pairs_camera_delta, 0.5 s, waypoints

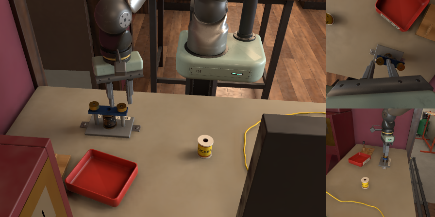R -107 -22 824, -1 78 62, -96 17 -24, 34. Camera 601, 1 -78 -63

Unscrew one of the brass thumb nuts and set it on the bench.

position x=+1 y=+16 z=+14 rotation rx=+0.4 ry=+0.2 rz=-0.2
